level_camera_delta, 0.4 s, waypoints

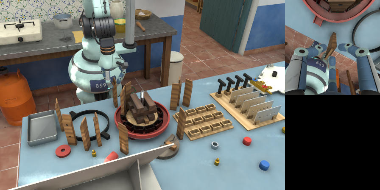R -129 553 849, 5 100 2, -93 5 -36, 33, tips 0 -24 146, 22 12 146, -21 12 147. Base. Camera 687, 0 59 81, 100 -1 0

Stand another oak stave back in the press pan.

R500532500500500500491t500504500i496498500m505498500
